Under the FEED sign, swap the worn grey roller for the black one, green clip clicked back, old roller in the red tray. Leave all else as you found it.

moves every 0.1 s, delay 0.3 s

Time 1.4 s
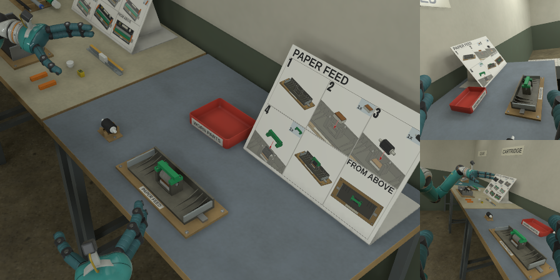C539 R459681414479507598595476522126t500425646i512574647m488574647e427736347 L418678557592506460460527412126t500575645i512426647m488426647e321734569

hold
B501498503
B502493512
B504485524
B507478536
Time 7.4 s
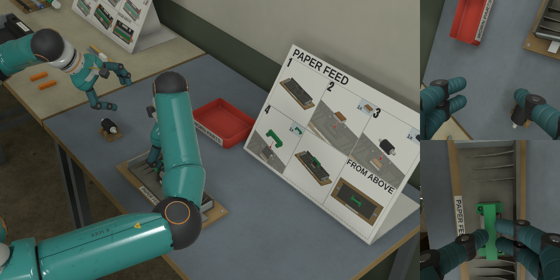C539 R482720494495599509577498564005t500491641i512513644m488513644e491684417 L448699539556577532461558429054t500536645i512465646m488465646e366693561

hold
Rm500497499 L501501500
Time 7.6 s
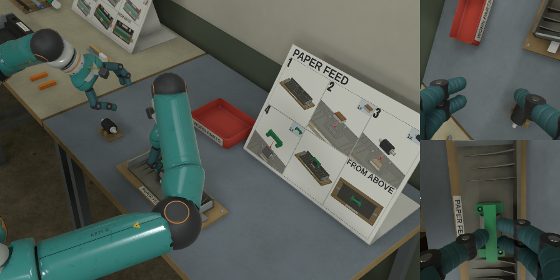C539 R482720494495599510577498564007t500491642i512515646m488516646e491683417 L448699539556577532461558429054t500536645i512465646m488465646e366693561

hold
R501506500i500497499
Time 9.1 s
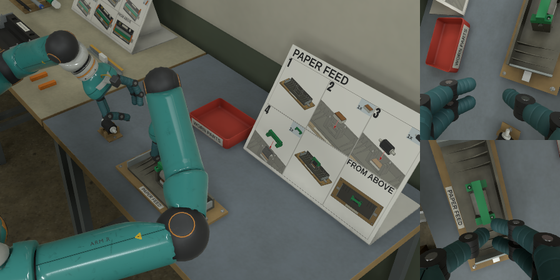C539 R488707485508597521589483543001t500491645i512509646m488509646e495679407 L458703525557582510448545427033t500525644i512475646m488475646e374693559

R500500500500500500500t500516491i500487494m500487494 L499500501499500500500
Rt500526483i500478488m500479489
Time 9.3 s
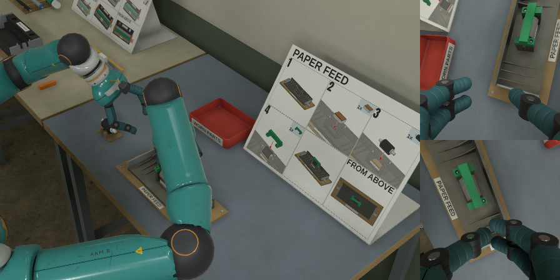C539 R492706479514596525592478533000t500493646i512507647m488508647e497679398 L464704517556583499442538428042t500530645i512471647m488471647e380696557

R500500500t500525483m500480489
R500500500t500519489i500484492m500485493
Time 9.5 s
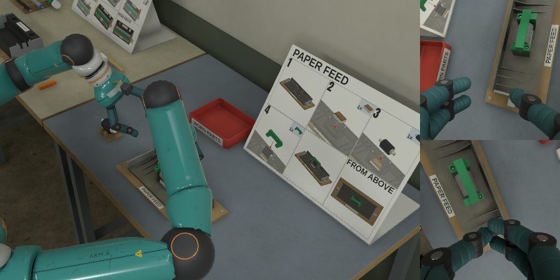C539 R492706479515596525592477532000t500495645i512505646m488506646e497678396 L464705517556583497441537429043t500531645i512471647m488471647e381697556

R498501503499498501500t500512492i500491494m500491495 L497500503
R496503506498496502500t500495498i500505499m500505499 L494500507
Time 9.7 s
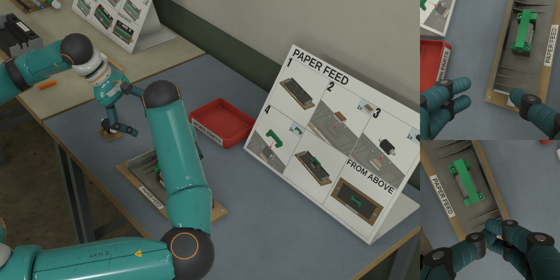C539 R492706479515596525592477532000t500498643i512502645m488503645e497678396 L464704517556583497441537428043t500531645i512471647m488471647e381697556

R493504511496493503500t500480502i500518502m500518502 L491500512
R491506515495490504500t500477502i500520502m500520502 L488501515
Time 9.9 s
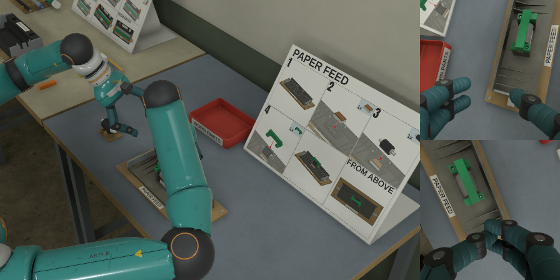C539 R492706479514596525592477533000t500499643i512502645m488502645e497678396 L464704517556583497441537428043t500531645i512471647m488471647e381697556

R488508519494488505500t500482503 L488501514
R487509521493487505500t500492501 L491501511
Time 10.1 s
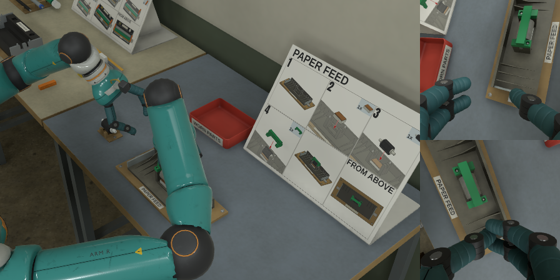C539 R491707480513596524591479535000t500498643i512503645m488503645e497679397 L463704518556583497441537428043t500531645i512471647m488471647e379697557

R486510521493486506500m500502500 L495500507
R487512520493487506500i500501500e490498528
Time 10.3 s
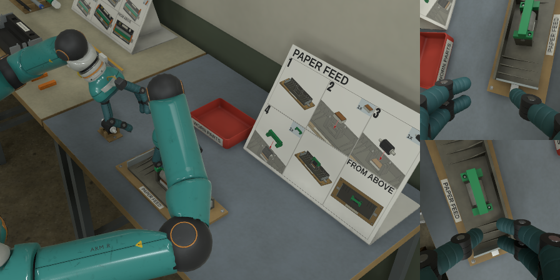C539 R488709484507598521588485545021t500480645i512518647m488519646e496679402 L460704522556583497441537428043t500531645i512471647m488471647e376697558

R492516514495491504500t500501500e493496518
R496520508i500499500m500499500e498500505
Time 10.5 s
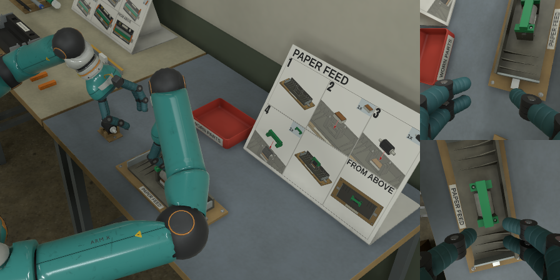C539 R485710489501599515584491554029t500476645i512522647m488523647e494679408 L458705524556583497441537428043t500531645i512471647m488471647e372697559

R499521502500499500500
R500516500t500501500i500498500m500498500
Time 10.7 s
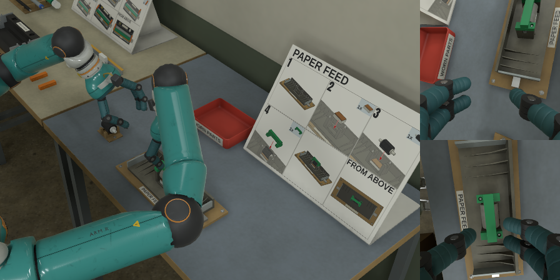C539 R483713493495599510579497562030t500476645i512523647m488523647e492679415 L458704525556583497441537428043t500531645i512471647m488471647e372696559

R500510500t500503499i500497499m500497499
R500506500t500501500i500499500m500499500 L499500500
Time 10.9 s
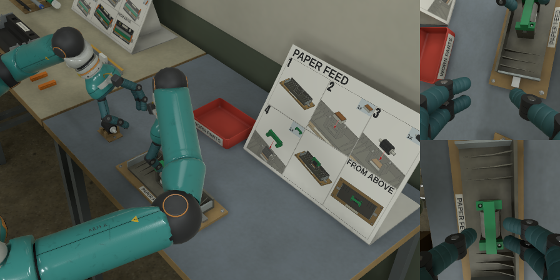C539 R482718494495599509578498563029t500476645i512523647m488522647e491679416 L458705525556583497441537428043t500531645i512471647m488471647e371696559

Rt500504499i500496499m500497499
Rt500510497i500492498m500492498
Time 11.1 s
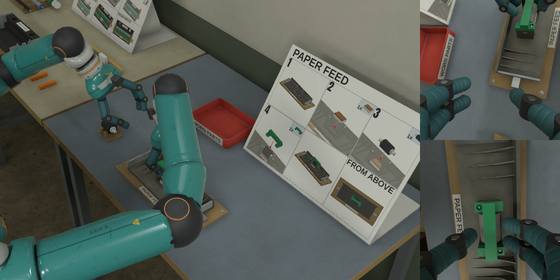C539 R482721494495599509577498563027t500477645i512522647m488521646e492681416 L458704525556583497441537428043t500531645i512471647m488471647e372696559

Rt500501500i500499500m500499500
Rt500507498i500494499m500494499
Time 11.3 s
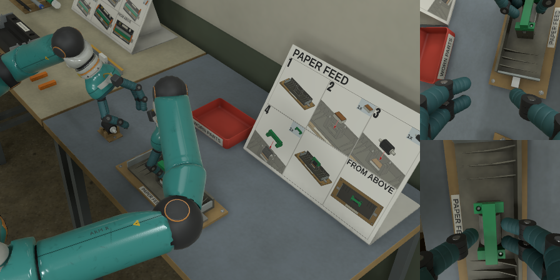C539 R482722494495599509577498563025t500478645i512521646m488520646e492682416 L458704525556583497441537428043t500531645i512471647m488471647e372696559

Rt500500502i500498501m500499501
Rm500498501
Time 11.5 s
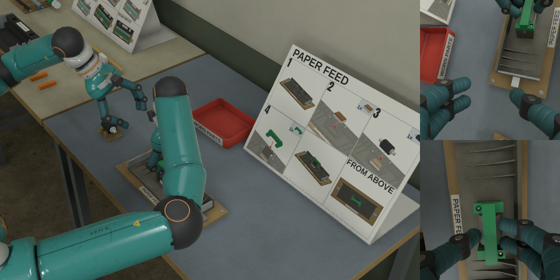C539 R482722494495599509577498563019t500482644i512518646m488518645e492682416 L458704525556583497441537428043t500531645i512471647m488471647e372696559

Rt500495502i500502501m500498501
Rm500497501
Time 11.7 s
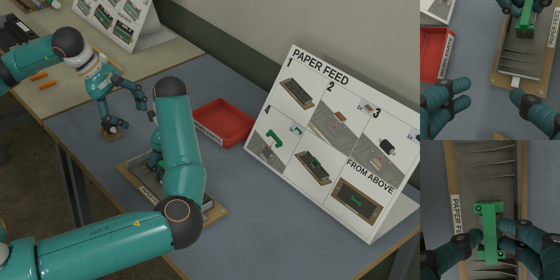C539 R482722494495599509577498563013t500485643i512515645m488515645e492682416 L458705525556583497441537428043t500531645i512471647m488471647e372696559

Ri500502500m500496500
Rt500511496i500492497m500493497
Rt500524489i500483493m500484492
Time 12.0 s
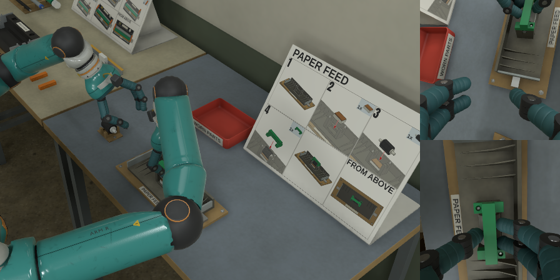C539 R482722494495599509577498563014t500483645i512515646m488515646e492682416 L458705525556583497441537428043t500531645i512471647m488471647e372696559

Rt500532482i500476488m500476487
Rt500528484i500478490
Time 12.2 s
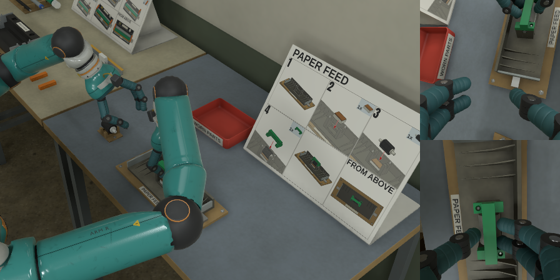C539 R482722494495599509577498563017t500481646i512516646m488514647e492682416 L458705525556583497441537428043t500531645i512471647m488471647e372696559

hold
Rm500476488
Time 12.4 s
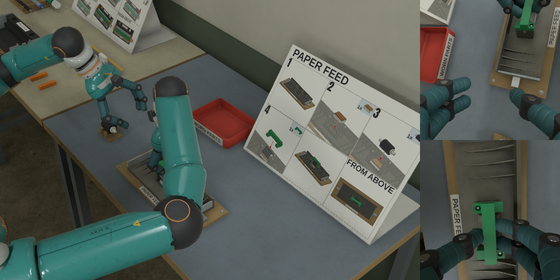C539 R482722494495599509577498563009t500486644i512512645m488512646e492682416 L458705525556583497441537428043t500531645i512471647m488471647e372696559

Ri500478489
hold
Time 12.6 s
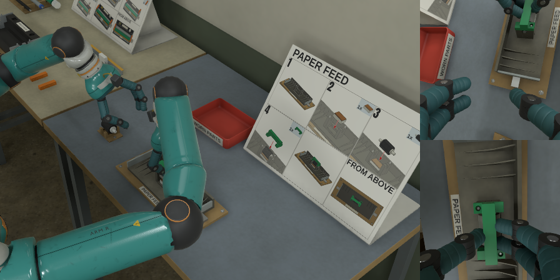C539 R482722494495599509577498563007t500487644i512512645m488512646e492682416 L458705525556583497441537428043t500531645i512471647m488471647e372696559

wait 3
R500497500
R500494500
R500490500
R500486499
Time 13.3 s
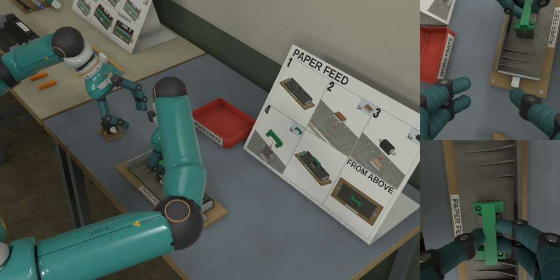C539 R482722494495599509577498563007t500487644i512512645m488512646e492682415 L458705525556583497441537428043t500531645i512471647m488471647e372696559

R500484498501502499500
R501479497503506498500
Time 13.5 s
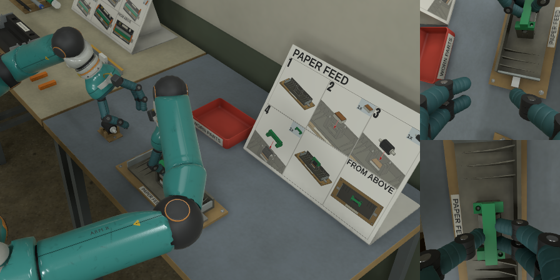C539 R482722494495599509577498563007t500487644i512512645m488512646e492682416 L458705525556583497441537428043t500531645i512471647m488471647e372696559

R505477491505510496500
R510479484506512495500
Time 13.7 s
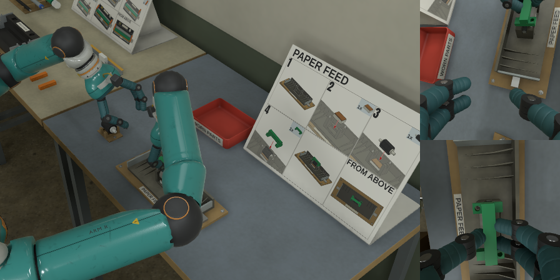C539 R482718493495599510578498563006t500488643i512512645m488512646e492680416 L458704525556583497441537428043t500531645i512471647m488471647e372696559

R514484478507514494500
R518491473508515494500
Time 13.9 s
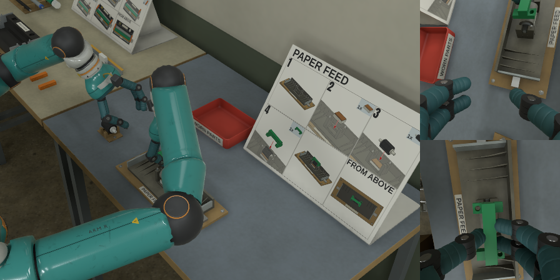C539 R483713493498599513581494558007t500488643i512512645m488512646e492678415 L458705525556583497441537428043t500531645i512471647m488471647e372696559

R519495470508514494500
R520497469507514494500e506498457
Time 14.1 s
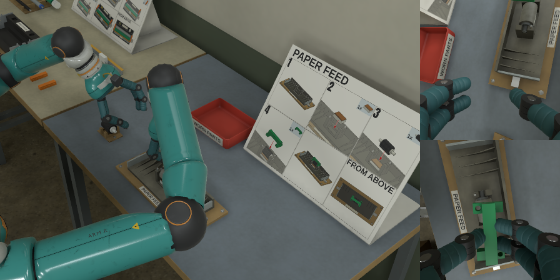C539 R485708489504598518586488550007t500488643i512512645m488512646e494676410 L458705525556583497441537428043t500531645i512471647m488471647e371696559

R520496469507514494500e503497458
R521496469507515494500e501498458
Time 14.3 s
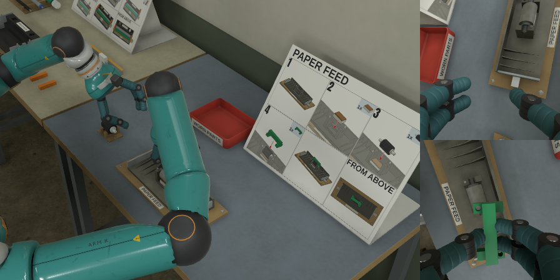C539 R490707483510597523590481539007t500488643i512512645m488512646e496676402 L458705525556583497441537428043t500531645i512471647m488471647e371697559

R520496470507515494500e499496460
R520498470507514494500
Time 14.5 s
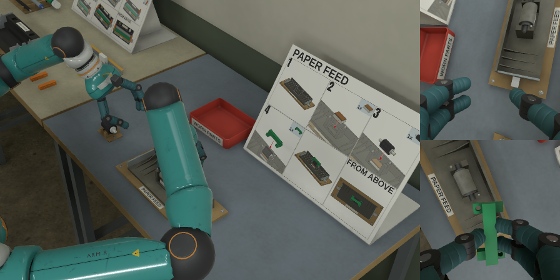C539 R494706476517595527593475528007t500488643i512512645m488512646e497675393 L458705525556583497441537428043t500531645i512471647m488471647e372697559

R520496470507514494500
R520496469507514494500
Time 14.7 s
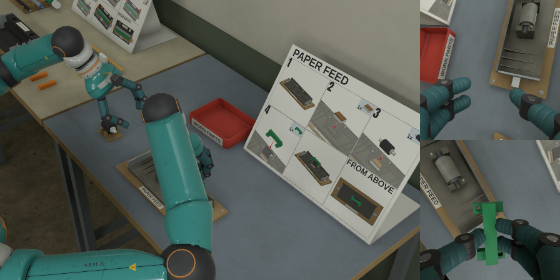C539 R499705470525592530594469516007t500488643i512512645m488512646e497675384 L458704525556583497441537428043t500531645i512471647m488471647e372696559

R520497469507514494500
R520497470508514494500
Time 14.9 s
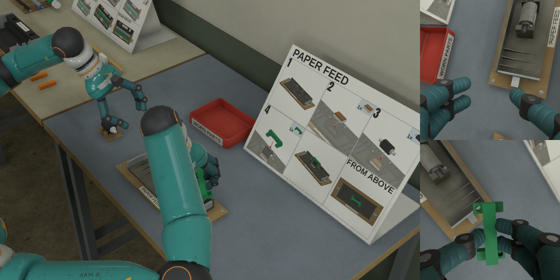C539 R503704463532589532593464505007t500488643i512512645m488512646e496674376 L458705525556583497441537428043t500531645i512471647m488471647e372697559

R518497473507513494500
R516497476506512495500
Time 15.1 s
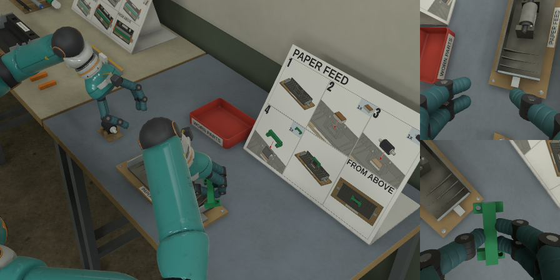C539 R508704456540586533592460493007t500488643i512512645m488512646e495674367 L458704525556583497441537428043t500531645i512471647m488471647e372697559

R513497481505510496500
R509498486503507497500t500526485i500477488
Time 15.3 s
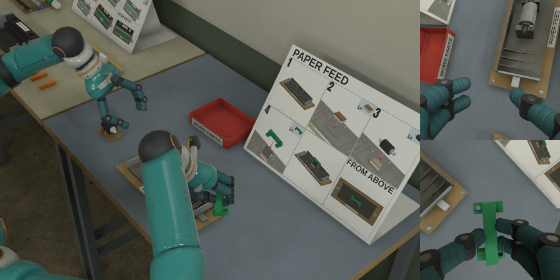C539 R512703450547582534588457481007t500488643i512512645m488512646e493673359 L458705525556583497441537428043t500531645i512471647m488471647e372697559

R505500492 L504501495499501500500
R502500497501501500500 L509502489497503501500
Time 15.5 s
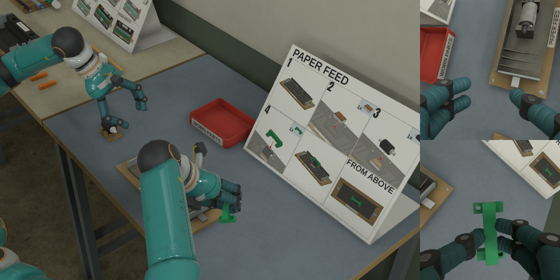C539 R515702446551579534586456474007t500488643i512512645m488512646e490672354 L458705525556583497441537428043t500531645i512471647m488471647e372697559

L515504481495505501500
R500500500500500500500 L521505473493506501500
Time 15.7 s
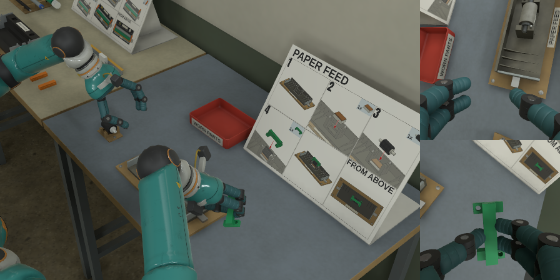C539 R517702443555577533583454468007t500488643i512512645m488512646e489672351 L458705525556583497441537428043t500531645i512471647m488471647e372697559

L526506466492508502500
L529507463491509502500
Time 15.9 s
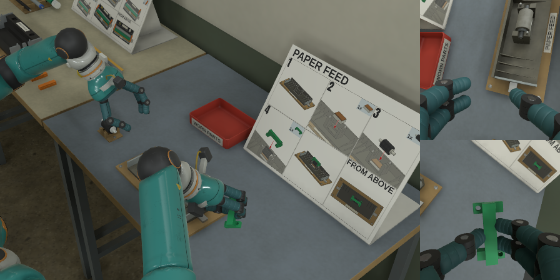C539 R517702442555577533583455467007t500488643i512512645m488512646e488671350 L460705522555583493439534429043t500531645i512471647m488471647e374697559

L528507464491508501500
L525506467492507501500
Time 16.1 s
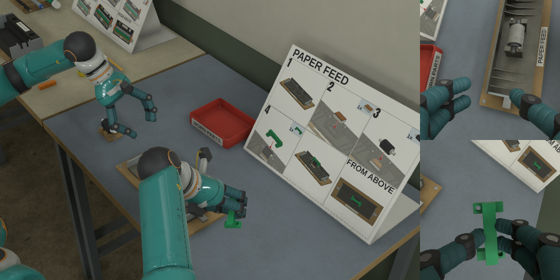C539 R517702442555577533583455467007t500488643i512512645m488512646e488671350 L465706515553583486435530430043t500531645i512471647m488471647e379699557

L519505474494506501500
L514503482495505500500
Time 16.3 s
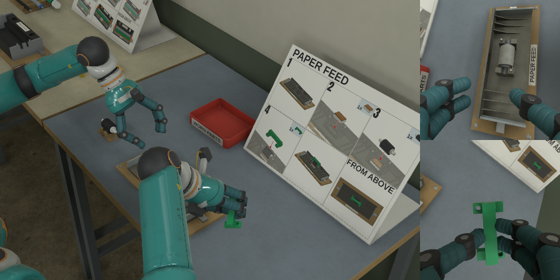C539 R517702442555577533583455467007t500488643i512512645m488512646e488671350 L471708506551583476430524433043t500531645i512471647m488471647e386700553

L508502490
hold
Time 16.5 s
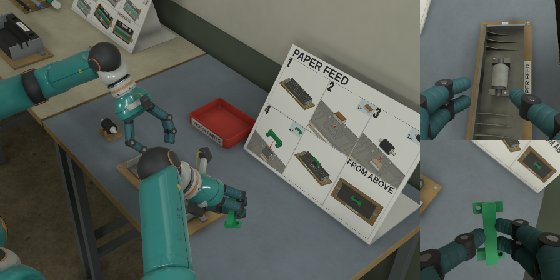C539 R517702442555577533583454467007t500488643i512512645m488512646e488671350 L475709501549582471427520435043t500531645i512471647m488471647e392702549

hold
hold
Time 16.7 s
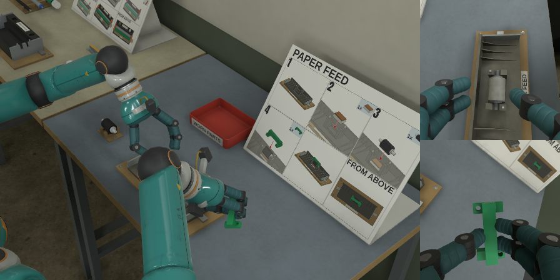C539 R517702442555577533583454467007t500488643i512512645m488512646e488671350 L479709497547581466424518437043t500531645i512471647m488471647e396702547

hold
L501506499t500499500i500501500m500501500
L502513498t500494499i500505499m500505499
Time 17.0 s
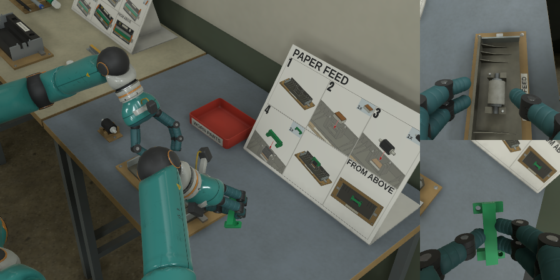C539 R517702442555577533583455467007t500488643i512512645m488512646e488671350 L479710496548581465424518437043t500531645i512471647m488471647e396703546

L502521496500501500500t500498500i500502500m500502500
L503525495t500493499i500506499m500506499
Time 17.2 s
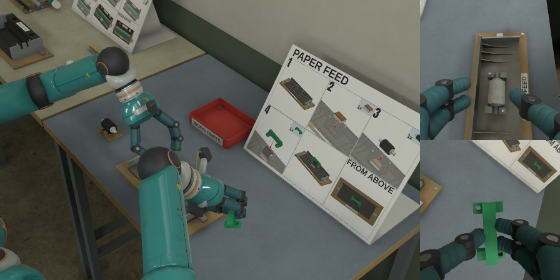C539 R517702442555577533583455467007t500488643i512512645m488512646e488671350 L479710496548581465424518437043t500531645i512471647m488471647e396703546

L502525496t500501501i500499501m500499501
L501521497e497514496
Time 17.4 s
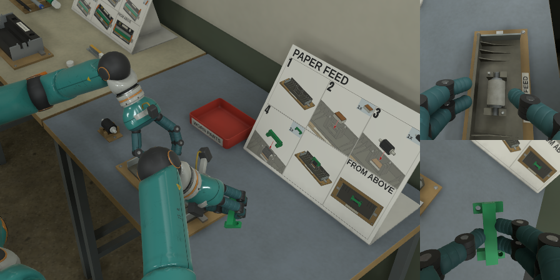C539 R517702442555577533583455467007t500488643i512512645m488512646e488671350 L480713495548581465424518437038t500528645i512473646m488473646e396704546

L501516499
L501511499t500496500i500505500m500505500
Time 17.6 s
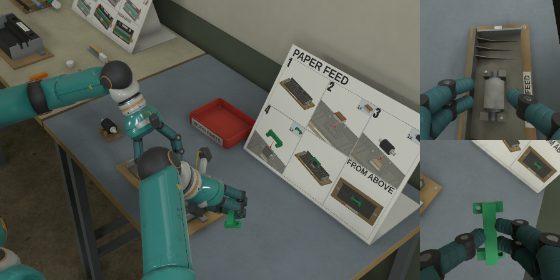C539 R517702442555577533583455467007t500488643i512512645m488512646e488671350 L480719494547581465424518438034t500526645i512475646m488475646e395707546

L500507500t500495500
L500504500t500495500i500506500m500506500
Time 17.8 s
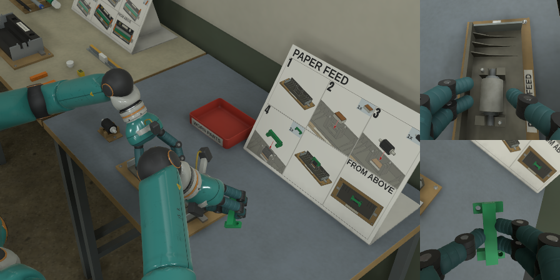C539 R517702442555577533583454467007t500488643i512512645m488512646e488671350 L481723494547581465423518438037t500528646i512473647m488473647e394710545

Lt500495500i500506500m500506500
Lt500495500i500506500m500506500
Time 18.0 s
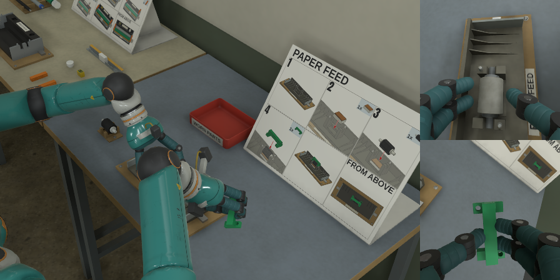C539 R517702442555577533583455467007t500488643i512512645m488512646e488671350 L481725494547581465424518438033t500526646i512475647m488475647e394712545

Lt500499500i500501500m500506500
Lt500495498i500504498m500504498
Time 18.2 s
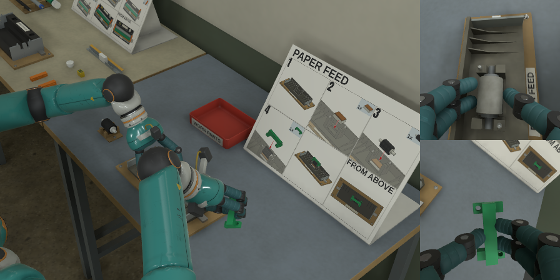C539 R517702442555577533583455467007t500488643i512512645m488512646e488671350 L481726494547581465424518438027t500523646i512479647m488479647e394712545

L500499500t500487495i500510496m500509496
L500491500t500479491i500516494m500514494
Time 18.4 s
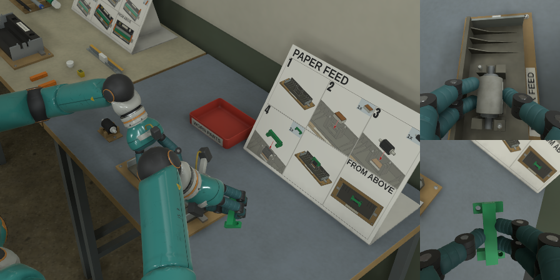C539 R517702442555577533583455467007t500488643i512512645m488512646e488671350 L481726494547581465424518438024t500522646i512480647m488481647e394712545

L500481500t500478490i500517494m500515494
L501472502500499500500
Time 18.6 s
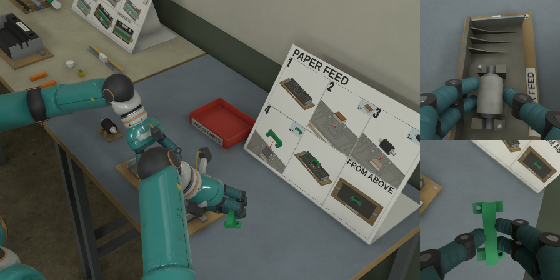C539 R517702442555577533583455467007t500488643i512512645m488512646e488671350 L481726494547581465424518438023t500522646i512481647m488482647e394712545

L503468506499497500500t500479491m500515494
L507473515498491500500
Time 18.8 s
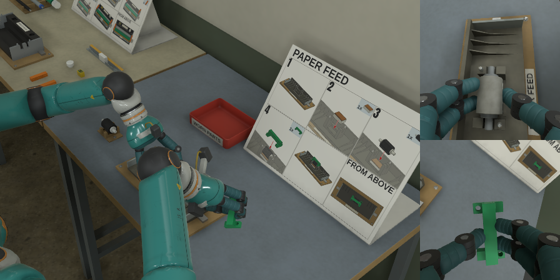C539 R517702442555577533583455467007t500488643i512512645m488512646e488671350 L481723494547581465424518438021t500520645i512481646m488482646e394712545

L511481524498485499500
Rt500525486i500476488 L513490529497482499500
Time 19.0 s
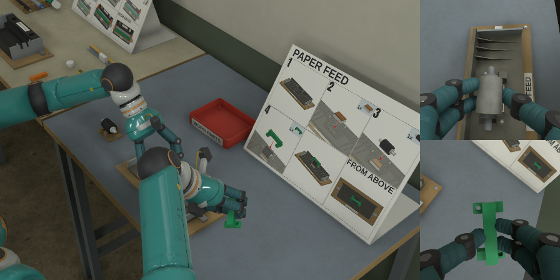C539 R517702442555577533583455467007t500488643i512512645m488512646e488671350 L481719494548581465424518438021t500520645i512481646m488482646e396708545

L515495529497482498500
L515498530497481498500
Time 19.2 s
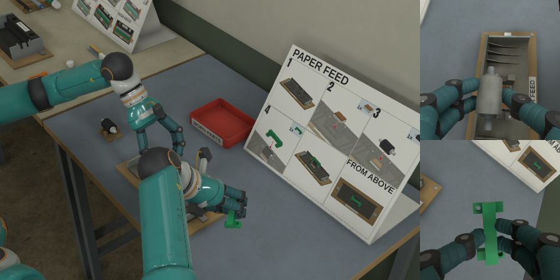C539 R517702442555577533583455467007t500488643i512512645m488512646e488671350 L483712498550580468430516431021t500520645i512481646m488482646e397705545

L515499530498481498500
L515500530498481499500e501501499
